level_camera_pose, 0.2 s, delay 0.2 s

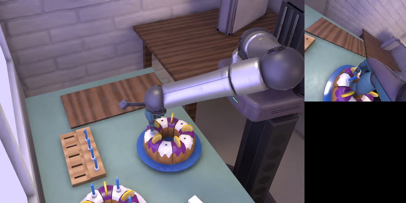R -4 808 818, 2 100 -2, -5 2 100, 10, tips 15 29 124, 15 64 125, 6 44 73, -10 41 64, -21 40 58. Base. Camera 945, 0 65 76, 100 0 0
R499702455502600498495502600010t500500500i500500500m500500500r500500500l500500500 B500500500

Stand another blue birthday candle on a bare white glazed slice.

R499696454502600498494502600011t500499500i499501501m500500501r500500501l500499501
